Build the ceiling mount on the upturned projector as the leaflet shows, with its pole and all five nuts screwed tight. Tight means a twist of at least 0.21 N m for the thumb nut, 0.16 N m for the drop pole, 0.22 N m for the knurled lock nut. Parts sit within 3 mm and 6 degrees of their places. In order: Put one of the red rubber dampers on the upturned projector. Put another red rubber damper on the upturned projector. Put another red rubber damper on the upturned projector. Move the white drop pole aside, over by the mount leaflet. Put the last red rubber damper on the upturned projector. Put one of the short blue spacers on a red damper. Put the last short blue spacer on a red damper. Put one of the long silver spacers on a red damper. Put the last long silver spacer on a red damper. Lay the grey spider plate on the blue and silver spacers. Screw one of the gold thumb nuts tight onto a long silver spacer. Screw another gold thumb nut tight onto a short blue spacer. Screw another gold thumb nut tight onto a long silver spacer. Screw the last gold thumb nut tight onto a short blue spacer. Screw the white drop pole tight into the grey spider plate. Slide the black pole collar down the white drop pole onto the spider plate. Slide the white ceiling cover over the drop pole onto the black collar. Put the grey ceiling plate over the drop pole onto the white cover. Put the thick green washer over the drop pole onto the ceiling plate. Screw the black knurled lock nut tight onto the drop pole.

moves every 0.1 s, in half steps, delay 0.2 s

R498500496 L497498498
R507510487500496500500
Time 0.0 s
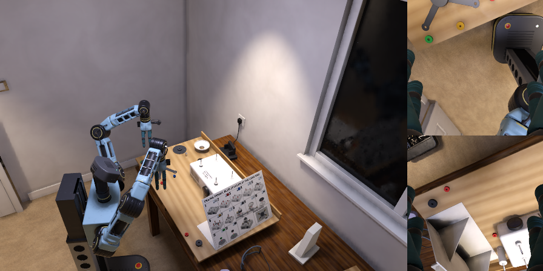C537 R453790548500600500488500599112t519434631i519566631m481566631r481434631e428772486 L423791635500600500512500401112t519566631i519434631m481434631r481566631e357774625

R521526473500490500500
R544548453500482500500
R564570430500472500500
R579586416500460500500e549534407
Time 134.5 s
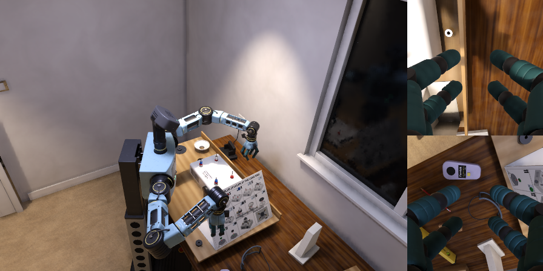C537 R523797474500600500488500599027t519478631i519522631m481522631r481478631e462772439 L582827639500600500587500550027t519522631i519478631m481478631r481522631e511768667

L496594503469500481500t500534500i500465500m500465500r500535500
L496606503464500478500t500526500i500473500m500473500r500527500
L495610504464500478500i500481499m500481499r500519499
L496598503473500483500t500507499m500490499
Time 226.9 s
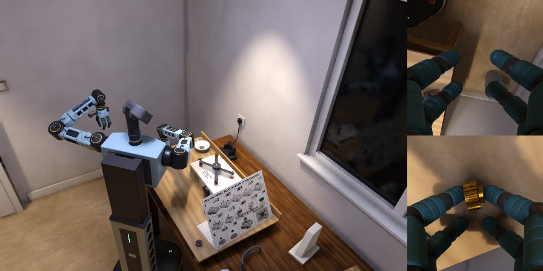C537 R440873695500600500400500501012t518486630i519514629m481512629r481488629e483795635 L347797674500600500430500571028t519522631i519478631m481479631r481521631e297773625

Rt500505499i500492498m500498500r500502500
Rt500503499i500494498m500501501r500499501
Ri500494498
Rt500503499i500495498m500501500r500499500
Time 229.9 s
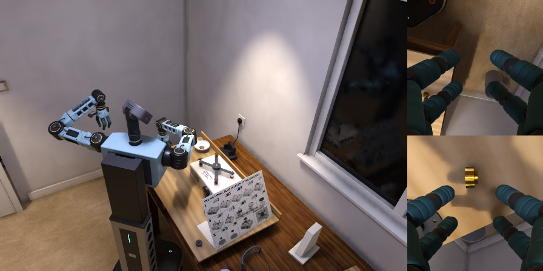C537 R439859694500600500400500501038t518473631i519527631m481527631r481473631e487789636 L347797674500600500430500571028t519522631i519478631m481479631r481521631e297773625

R494484497e493486504
R489474497501500499500
R487486498
R492508497
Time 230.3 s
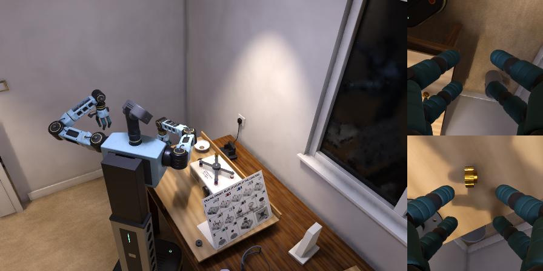C537 R438858694500600500400500501038t518473631i519527631m481527631r481473631e487788637 L347797674500600500430500571028t519522631i519478631m481479631r481521631e297773625

R497518497
R500514497
hold
hold
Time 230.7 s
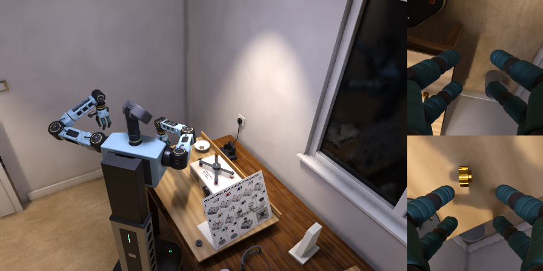C537 R436859694501600500400501501038t518473631i519527631m481527631r481473631e486788637 L347797674500600500430500571028t519522631i519478631m481479631r481521631e297773625

hold
R508514500
R516530502499498501500
R521548502
R520558500
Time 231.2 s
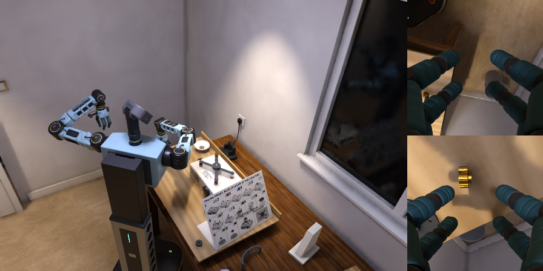C537 R437859694501600500400500501038t518473631i519527631m481527631r481473631e485788637 L347797674500600500430500571028t519522631i519478631m481479631r481521631e297773625

R514560500
R507552499
R504534499
hold
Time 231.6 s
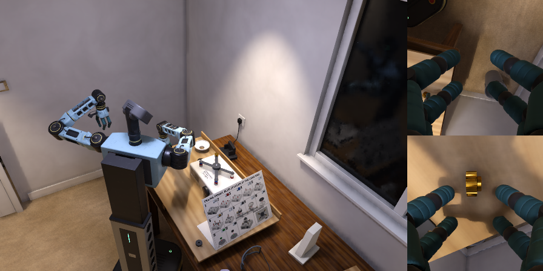C537 R439868695500600499400500500038t518473631i519527631m481527631r481473631e484793636 L347797674500600500430500571028t519522631i519478631m481479631r481521631e297773625

hold
hold
hold
R503500494
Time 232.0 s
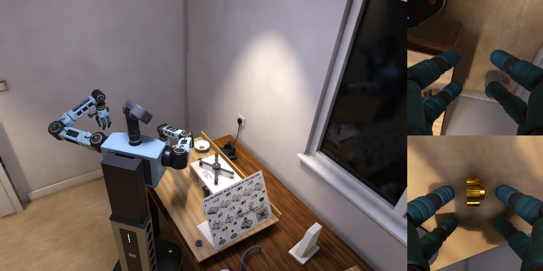C537 R440873695500600499400500500038t518473631i519527631m481527631r481473631e483795636 L347797674500600500430500571028t519522631i519478631m481479631r481521631e297773625

R506500492
R506500492
hold
hold
hold
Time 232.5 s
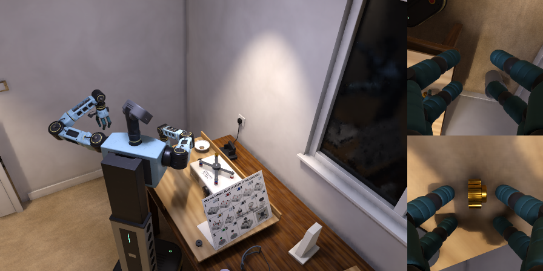C537 R440873695500600500400500500038t518473631i519527631m481527631r481473631e484795635 L347797674500600500430500571028t519522631i519478631m481479631r481521631e297773625

Rt500506500i500494500m500494500r500506500
Rt500512500i500488500m500488500r500512500
Rt500512500i500488500m500488500r500512500
Rt500502499i500497499m500498499r500502499
Rt500506498i500490497m500490497r500510497
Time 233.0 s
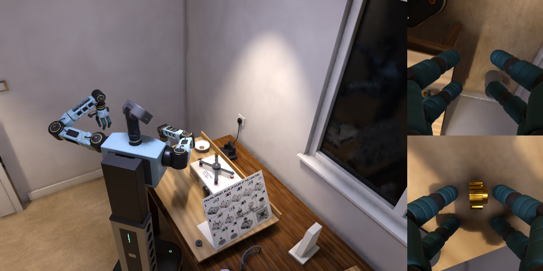C537 R440873694500600500400500500028t518478631i519523631m481522631r481478631e484795635 L347797674500600500430500571028t519522631i519478631m481479631r481521631e297773625

Rt500512495i500482493m500483493r500517493
Rt500516494i500477490m500477490r500522490
Ri500481491m500484493r500516493
Ri500481491
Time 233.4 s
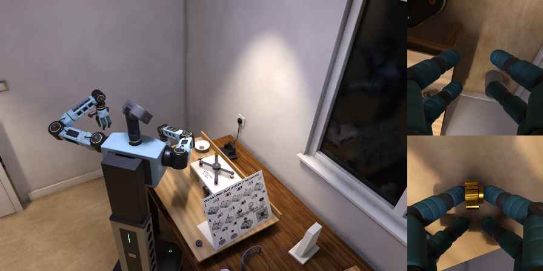C537 R440873694500600500400500500010t518487630i519513630m481510629r481490628e484795635 L347797674500600500430500571028t519522631i519478631m481479631r481521631e297773625

Rr500511495
Ri500482492m500490495
Rt500511496r500510495
hold
Ri500483493m500491496r500509496
Rt500510496i500484493
R503484494501498501500i500485493m500492496r500508496
R504458493501492501500m500493497r500507497
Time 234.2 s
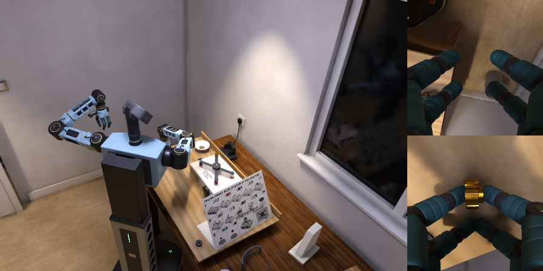C537 R440873694500600500400500500009t518487630i519512630m481506627r481494627e484795635 L347797674500600500430500571028t519522631i519478631m481479631r481521631e297773625

R523432478500478500500t500509497i500486494e554462498
R553416452500456500500t500505498i500491496m500498499r500502499e596448488
R582412424500434500500t500506498i500490496m500497499r500503499e632442470
R602416405500418500500t500507497i500488495m500496498r500504498e647442451
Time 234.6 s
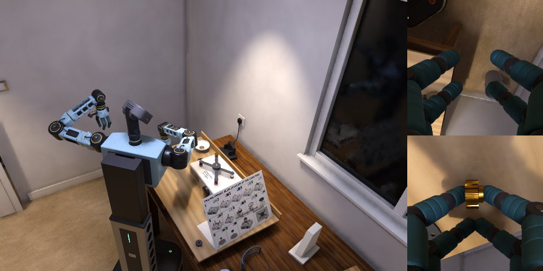C537 R442866693500600500400500494009t518487630i519513630m481506628r481494627e488793635 L347797674500600500430500571028t519522631i519478631m481479631r481521631e297773625

R614420393499404499500t500509497i500487494m500494497r500506497
R615422389497396497500t500508497i500487495
R614424388496390498500
R615426389496388498500r500505498
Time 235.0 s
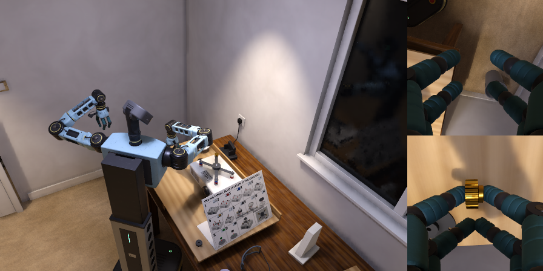C537 R458853679500600502413501450009t518487630i519513630m481506628r481494627e511783629 L347797674500600500430500571028t519522631i519478631m481479631r481521631e297774625

R615426389496388498500e599460380
R618426389497390497500e589464370
R615426389497398497500i500488495m500495498e576470360
R613430392499408499500e561480353
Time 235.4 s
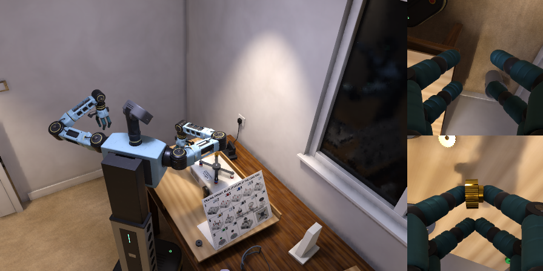C537 R476841661500600501458501409009t518487630i519513630m481506628r481494628e530777612 L347797674500600500430500571028t519522631i519478631m481479631r481521631e297774625

R598454406497424497500e545490365
R571488429497446500500
R543512456496466498500
R522516479t500507497m500496498r500504498
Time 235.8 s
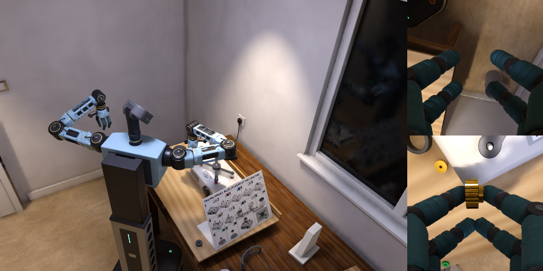C537 R494831645500600502506502400009t518487630i519513630m481506628r481494628e542772588 L347797674500600500430500571028t519522631i519478631m481479631r481521631e297773625

R509510492499492499500
hold
Rt500504499i500493497m500499500r500500501
Rt500502499i500496498m500503501r500497501
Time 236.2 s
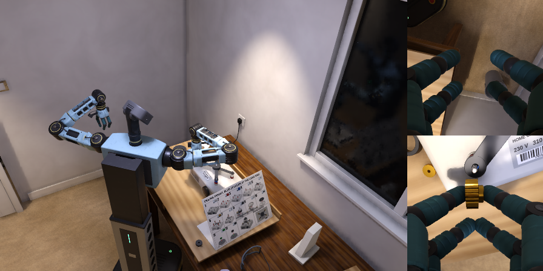C537 R498833642500600501517501401009t518487630i519513630m481506628r481494628e544773580 L347797674500600500430500571028t519522631i519478631m481479631r481521631e297774625

hold
hold
Ri500495498
R500498497t500504499i500493498m500499500r500501500
Rt500505499m500498499r500502499
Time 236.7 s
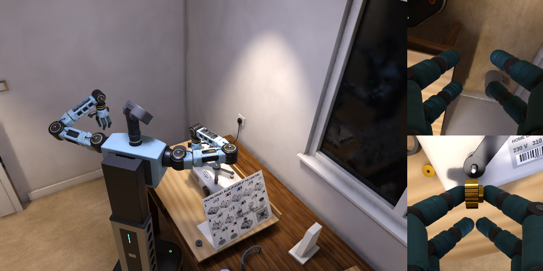C537 R498833641500600501517501401011t518486630i519513630m481509629r481491629e544774580 L347797674500600500430500571028t519522631i519478631m481479631r481521631e297774625

R497500497
R483512497500502500500
R463528496499506499500
R436548497499514499500t500503499i500494498m500501501r500500501
R412566498500520500500r500499501
R394578496501524501500i500493497m500500501r500500501
